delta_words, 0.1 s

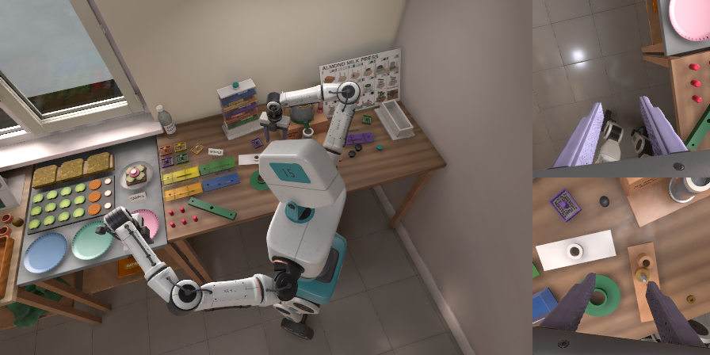R -17 1186 972, 1 100 1, 95 0 -31, 72. L -484 1083 401, 0 100 0, -20 0 98, 53. Base. Camera 1391, -5 84 54, 100 5 0

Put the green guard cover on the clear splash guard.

R left 29 down 35 near 33 tipnear 1 ccw 1 L right 0 tipaway 0 B500500500
